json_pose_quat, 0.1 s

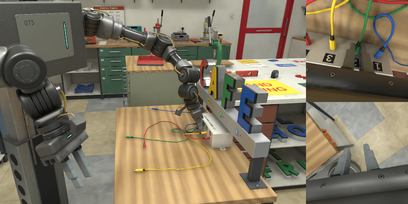R 558 -257 253, 39 10 -91, 26 -97 0, 28. L 552 505 46, 27 24 -93, -65 76 1, 11. Base. Camera 950 -560 637, -50 78 -38, 84 54 0
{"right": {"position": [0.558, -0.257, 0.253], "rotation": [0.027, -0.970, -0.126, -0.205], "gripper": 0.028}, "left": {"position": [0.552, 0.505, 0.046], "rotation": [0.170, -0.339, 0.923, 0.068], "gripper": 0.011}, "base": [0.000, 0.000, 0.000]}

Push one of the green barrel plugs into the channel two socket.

{"right": {"position": [0.558, -0.258, 0.253]}, "left": {"position": [0.552, 0.504, 0.046], "rotation": [0.171, -0.338, 0.923, 0.066], "gripper": 0.000}}
